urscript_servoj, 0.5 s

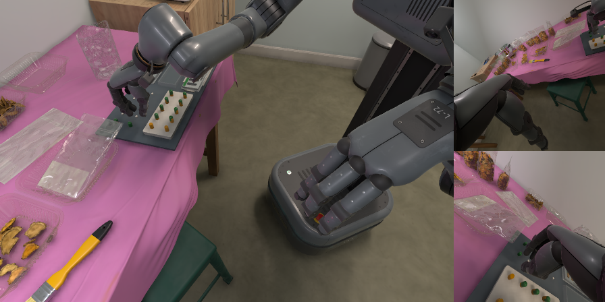R joints 42 14 -34 77 0 -92 73, 683 -131 797, 0 0 -100, 81 -59 0, 13, tips 16 32 124, 25 61 124, 6 62 124, -13 40 66. L joints 10 19 3 144 19 -115 17, 449 274 936, 0 0 -100, -100 0 0, 96, tips 17 13 122, 29 -106 123, 6 -107 125, -18 -107 121. Torso joints 556. Camera 652 367 1206, -24 -58 -78, -93 37 1
servoj([0.7373, 0.2499, -0.5920, 1.3369, -0.0039, -1.6106, 1.2705]) # right
rq_move(220) # right
set_thumb([0.016, 0.032, 0.124]) # right
set_index([0.025, 0.061, 0.124]) # right
set_middle([0.006, 0.062, 0.124]) # right
set_ring([-0.013, 0.040, 0.066]) # right
servoj([0.1826, 0.3378, 0.0501, 2.5099, 0.3276, -2.0118, 0.3002]) # left
rq_move(0) # left
set_thumb([0.017, 0.013, 0.122]) # left
set_index([0.029, -0.106, 0.123]) # left
set_middle([0.006, -0.107, 0.125]) # left
set_ring([-0.018, -0.107, 0.121]) # left
set_torso([0.556])

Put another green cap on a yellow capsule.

servoj([0.7941, 0.2287, -0.6046, 1.1776, 0.0062, -1.5101, 1.2795]) # right
rq_move(218) # right
set_thumb([0.017, 0.032, 0.124]) # right
set_ring([-0.013, 0.041, 0.066]) # right
servoj([0.1828, 0.3378, 0.0507, 2.5088, 0.3283, -2.0116, 0.3000]) # left
